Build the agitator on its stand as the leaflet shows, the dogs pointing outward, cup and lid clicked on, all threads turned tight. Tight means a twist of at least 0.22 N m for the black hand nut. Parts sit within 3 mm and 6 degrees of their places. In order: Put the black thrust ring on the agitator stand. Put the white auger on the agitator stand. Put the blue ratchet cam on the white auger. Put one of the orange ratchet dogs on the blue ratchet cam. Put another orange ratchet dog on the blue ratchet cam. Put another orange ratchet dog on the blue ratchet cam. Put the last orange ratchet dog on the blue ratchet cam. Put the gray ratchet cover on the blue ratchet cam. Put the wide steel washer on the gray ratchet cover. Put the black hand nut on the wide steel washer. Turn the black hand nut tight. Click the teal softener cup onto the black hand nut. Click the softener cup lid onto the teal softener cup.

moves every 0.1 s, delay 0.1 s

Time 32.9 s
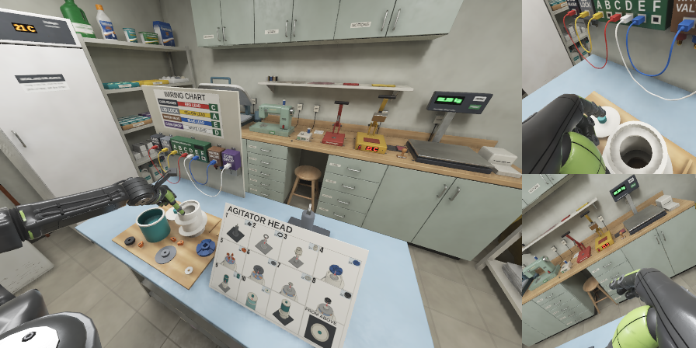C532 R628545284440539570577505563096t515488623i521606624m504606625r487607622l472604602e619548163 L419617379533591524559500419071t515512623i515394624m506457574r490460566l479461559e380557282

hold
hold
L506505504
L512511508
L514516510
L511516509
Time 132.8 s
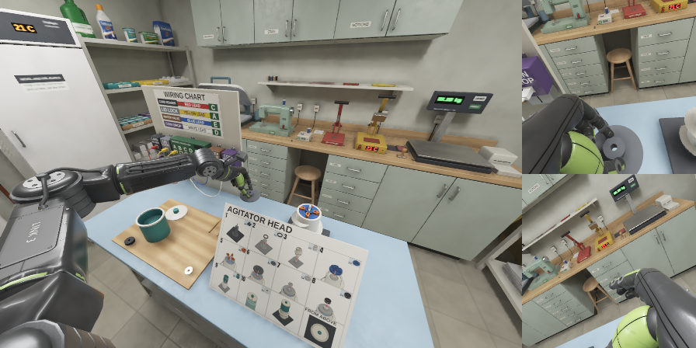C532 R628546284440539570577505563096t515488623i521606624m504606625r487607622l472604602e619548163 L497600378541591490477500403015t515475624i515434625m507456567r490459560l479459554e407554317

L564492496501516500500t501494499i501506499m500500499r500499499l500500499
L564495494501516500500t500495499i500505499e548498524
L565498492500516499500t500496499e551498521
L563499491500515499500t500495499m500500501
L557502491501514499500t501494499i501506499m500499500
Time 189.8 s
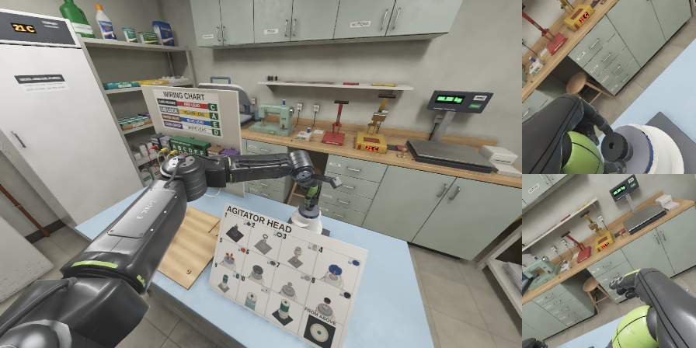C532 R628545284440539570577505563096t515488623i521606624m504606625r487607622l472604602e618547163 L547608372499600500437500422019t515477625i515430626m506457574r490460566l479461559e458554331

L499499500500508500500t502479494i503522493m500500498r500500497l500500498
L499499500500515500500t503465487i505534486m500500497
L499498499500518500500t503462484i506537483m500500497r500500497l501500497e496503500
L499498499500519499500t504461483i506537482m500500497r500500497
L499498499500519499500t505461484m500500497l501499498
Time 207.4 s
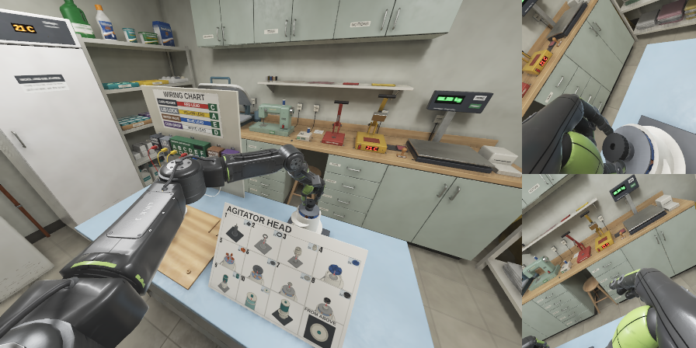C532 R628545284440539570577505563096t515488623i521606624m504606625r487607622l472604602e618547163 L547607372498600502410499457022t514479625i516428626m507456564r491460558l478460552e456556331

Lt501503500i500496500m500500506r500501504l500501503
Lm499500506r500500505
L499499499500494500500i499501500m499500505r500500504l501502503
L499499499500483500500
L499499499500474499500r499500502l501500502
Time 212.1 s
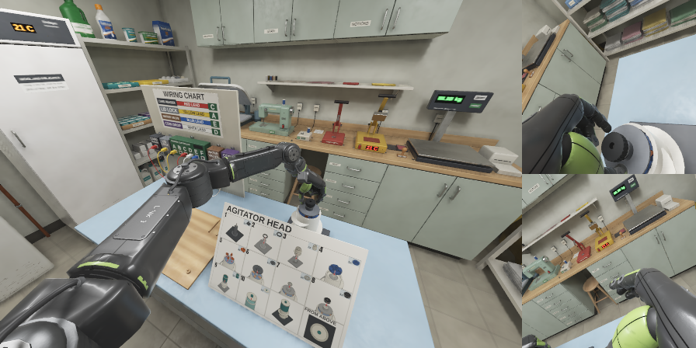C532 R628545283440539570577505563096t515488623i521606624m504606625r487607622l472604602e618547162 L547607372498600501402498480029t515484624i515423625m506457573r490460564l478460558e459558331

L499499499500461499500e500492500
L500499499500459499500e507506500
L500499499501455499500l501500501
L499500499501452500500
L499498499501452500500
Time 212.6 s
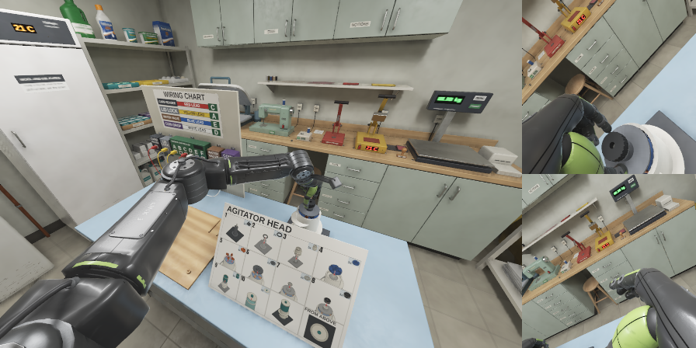C532 R628545283440539570577505563096t515488623i521606624m504606625r487607622l472604602e618547163 L547608372498600501449500414028t515483624i515423625m506456574r490460566l479461560e462555331

L499499499500452499500t500499500
L499500499500452500500e545498489
L498501499500452500500
L498500499500452500500e554499481
L498500497499464500500
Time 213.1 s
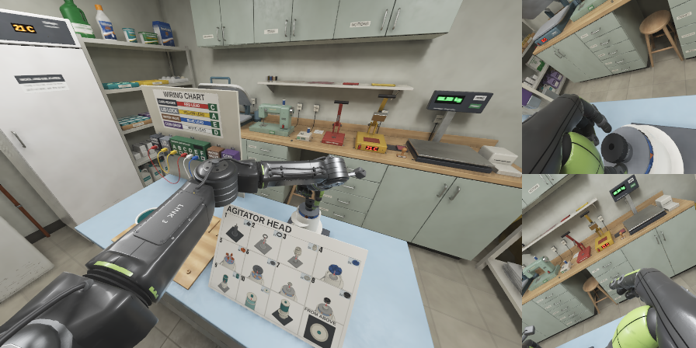C532 R628545284440539570577505563096t515488623i521606624m504606625r487607622l472604602e618547163 L547607372499600502525502403028t515483624i515424625m506456574r490460566l479461560e479555327

L499499497500483501500
hold
hold
L497498500i500501500
L498497500t500496500i500505500
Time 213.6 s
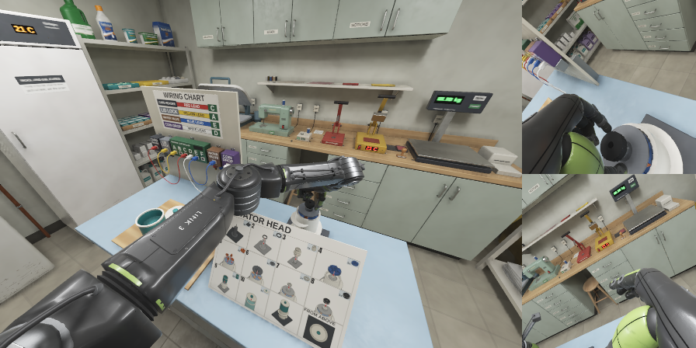C532 R627546284440539570577505563096t515488623i521606624m504606625r487607622l472604602e618547162 L547608372498600501555502417028t515483624i515424625m506456574r490460566l479461560e489556323

L498497500
Lt500496500i500505500
L498498500500503499500t500497500i500505500
L498498500500520500500t500497500i500505500
L498498501500538500500t500497500i500505500
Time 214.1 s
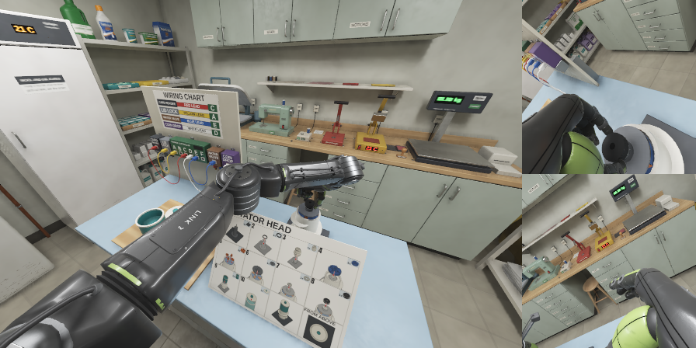C532 R628546283440539570577505563096t515488623i521606624m504606625r487607622l472604602e618547162 L547608372498600501553502416021t515478624i515429625m506456574r490460566l479461560e488555323

L498499500499547500500e455496516
L498498500499548500500t500489498i502511497m500500498r500500498l500500498
L498498499499548500500t500481495i503517494m500500497r500500497
L498498499500549500500t499480495i502519494m500500497r500500497l501500497e461501506
L498498499500548500500t499479495i502520494m500500497r500500497
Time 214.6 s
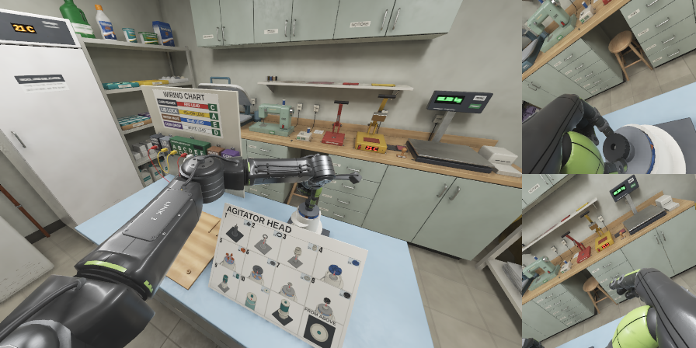C532 R628545283440539570577505563096t515488623i521606624m504606625r487607622l472604602e618548163 L547607372498600501469500405018t517477624i516432625m506456572r490460564l479460558e463554331

L498497500499547500500t499480495m500500497r500500497l501500498
L498497500499545499500t499481495m500500497r500500497l500500498
L497498500500542499500m500500497r500500497l500500498
L497498500500535499500
L498497501500524499500m500500497r500499497l500499498
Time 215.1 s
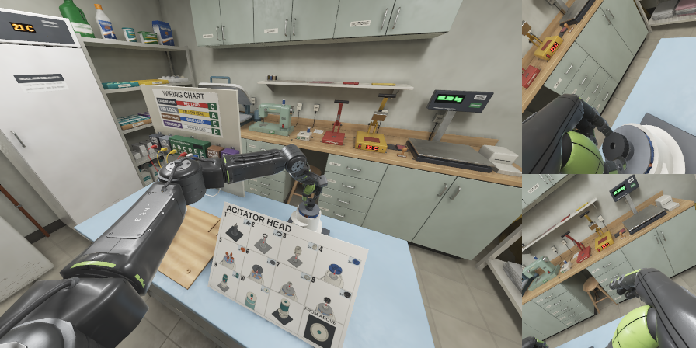C532 R628544283440539570577505563096t515488623i521606624m504606625r487607622l472604602e618547162 L547606371498600501409499458017t517476624i514431625m506456567r490460560l479460555e456559331

L498497500499516500500
L498499499500493500500
L498499499t498482495m500499498r499499499l500499498
hold
hold
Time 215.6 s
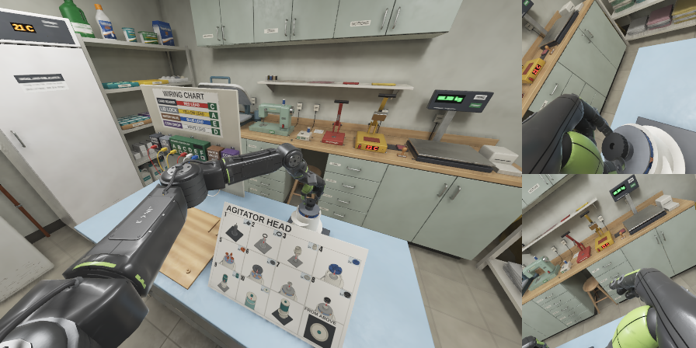C532 R628544283440539570577505563096t515488623i521606624m504606625r487607622l472604602e618547163 L547607371498600502407499464017t514475624i515431625m506455563r490459557l478459552e456559331

Lt501482495r500499499
Lt501491498i502511498
Lt500499500i500500501r500501500
Lt500502500i500498500r500501501
Lt500504500i500496499
Lt500507500i500494499m500501503r500500502l500501501
Lt500505500i500494499m500501507r500501504l500501503
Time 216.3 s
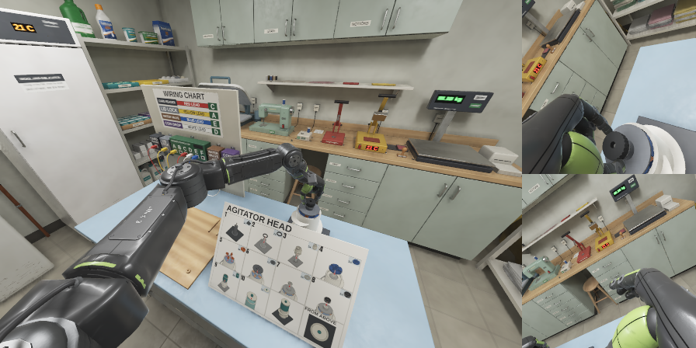C532 R628544283440539570577505563096t515488623i521606624m504606625r487607622l472604602e618547163 L547606372498600502407499464023t515479624i515427625m506455563r490459557l478459551e456559331

Li500497500m500502507l501503504
Lm500500506r500500506l501501505
L499499499500492500500i500501500m500500505
L499499499500479500500i500501500l500500503
L499498499501469499500r500500502
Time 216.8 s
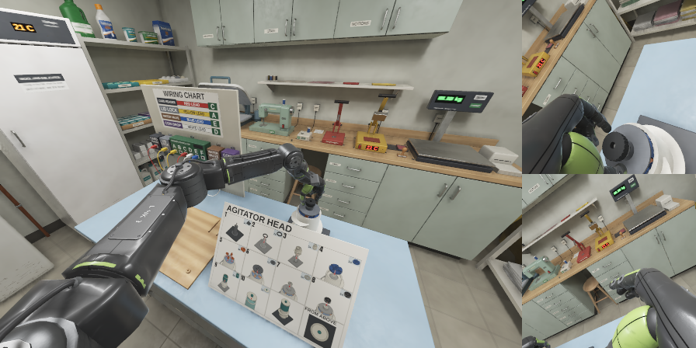C532 R628544283440539570577505563096t515488623i521606624m504606625r487607622l472604602e618547163 L547607371498600501410499456028t514483624i515423625m506457573r490460564l479461557e456559331

L499498499501465499500l500500502
L499499499500473499500
L499499500500487499500
L498499500500496500500
hold
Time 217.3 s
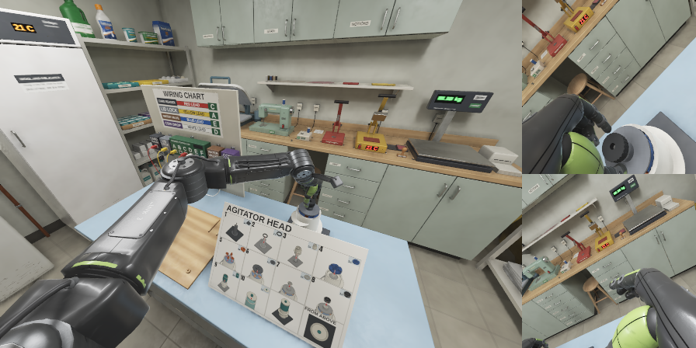C532 R628544284440539570577505563096t515488623i521606624m504606625r487607622l472604602e618547163 L547606372499600501437500422028t514483624i515424625m506457574r490460566l479461559e458555331

hold
L499500499t500495500i500505500
hold
hold
Lt500496500i500504500
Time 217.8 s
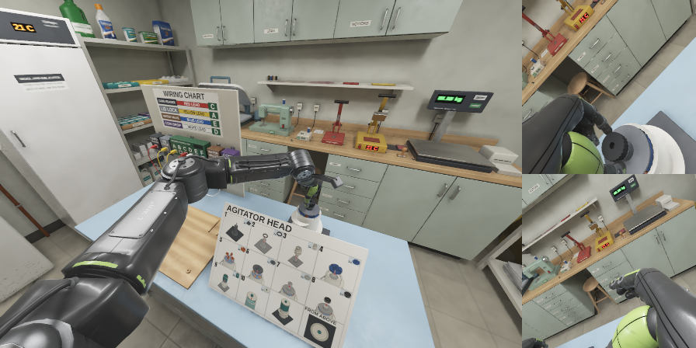C532 R628544283440539570577505563096t515488623i521606624m504606625r487607622l472604602e618547163 L547607371498600501437500422022t515479624i515428625m506457574r490460566l479461560e458555331

Li500504500
L499499500500501500500t500496500i500504500
L499499500500508500500t501493499i501507499e500497500
L499499500500515500500t502478494i503521494m500500497r500500498l500500498
L498499500500518500500t504465487i506533487r500500497l501500497
L499499499500519500500t504462484i506535484m500500497r500500497
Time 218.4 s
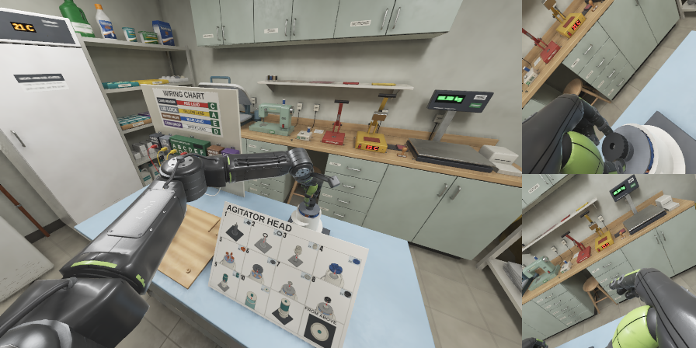C532 R628544284440539570577505563096t515488623i521606624m504606625r487607622l472604602e618547163 L547606372498600501429500430017t515476624i515431625m506457573r490460565l478461559e457554331

L499499499500519500500t503461484i507537483m500500497r500500497l501499497
L499499499500519500500m500500497r500500497
L499499499500519500500m500500497r500500497l500500498
L499499499500519500500m500500497r500500497l500500498
L498499499500519500500
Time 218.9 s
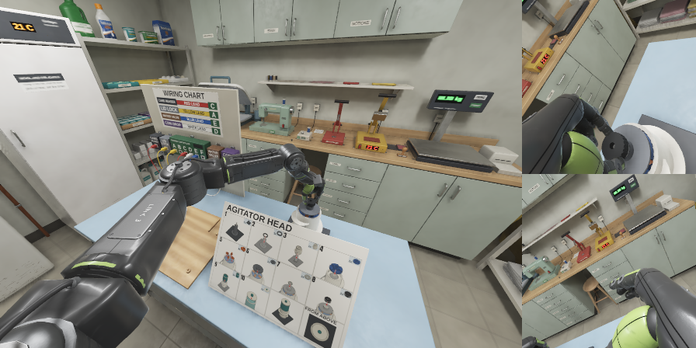C532 R628544284440539570577505563096t515488623i521606624m504606625r487607622l472604602e618547163 L547606372498600502408499462016t515475624i515432625m507457568r490460560l479460554e457559331

L498499499499519500500m500500497r500499497l500499498
L498499499499519500500
L498499499500518500500
L498499499500511500500t505462484m500499498r499499499l500499499
L498499499500504500500
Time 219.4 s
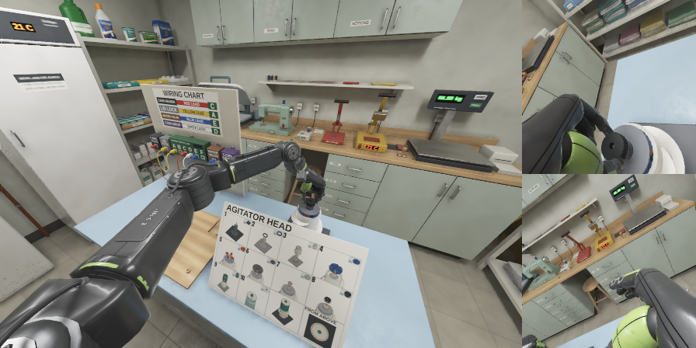C532 R628544283440539570577505563096t515488623i521606624m504606625r487607622l472604602e618547163 L547606371498600501400499494016t514475624i516432625m507457564r490459557l479459552e461562331

hold
Lm500499500r500498499
Lt504470489i504529489r500499499
Lt501490498i501510498r500501500
Lt500501500i501499500m500501500
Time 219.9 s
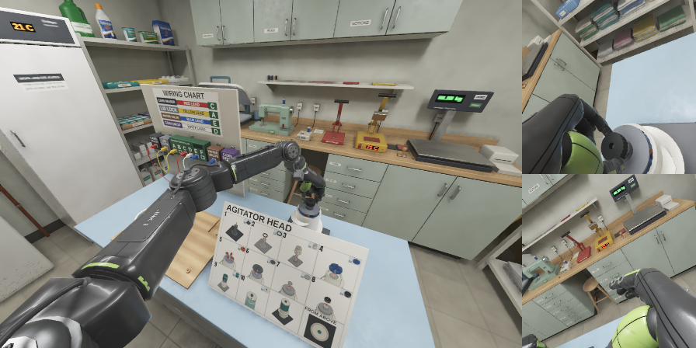C532 R628544283440539570577505563096t515488623i521606624m504606625r487607622l472604602e618547163 L547606371498600501400498495017t514475624i514431625m507455563r490458556l478458551e461562331

Lt500503500i501497500
Lt501505500i501496500
L499499500t501509500i500492500m500501505r500501502l501502502
Lt501506500m500502507r500501506l501503503
Lt501503500i500498500m500500508r500501505l500502505
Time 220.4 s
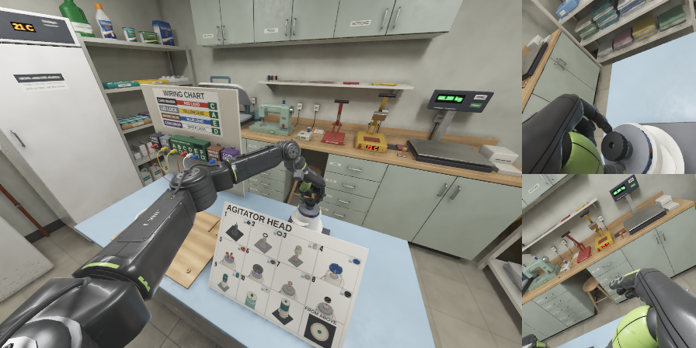C532 R628544283440539570577505563096t515488623i521606624m504606625r487607622l472604602e618547163 L547606372498600501400498495027t514483624i515423625m507457566r490459558l479460552e462562331

L499498499500497500500t501499500m500499506e499495500
L499499499501484500500t500499500i500502500r500500502l500500503
L498499500501469500500m500500502r500500502
L497500499500462499500r500500502l501500502
L498498499500460499500m500500501r500500502
